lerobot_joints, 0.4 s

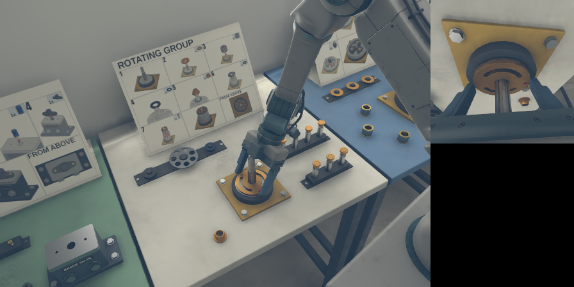R joints -1 45 -3 118 63 37 31, 495 98 46, -1 50 -87, -100 0 0, 87. Torso joints 586. Camera 51 473 746, 61 -38 -69, -60 -79 -10
{"j1.pos": -0.7, "j2.pos": 44.6, "j3.pos": -3.0, "j4.pos": 117.7, "j5.pos": 62.6, "j6.pos": 36.9, "j7.pos": 31.0, "grip.pos": 79, "t1.pos": 586.3}

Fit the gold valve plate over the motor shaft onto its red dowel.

{"j1.pos": -0.8, "j2.pos": 44.6, "j3.pos": -3.1, "j4.pos": 117.6, "j5.pos": 62.4, "j6.pos": 37.1, "j7.pos": 31.4, "grip.pos": 66, "t1.pos": 586.3}
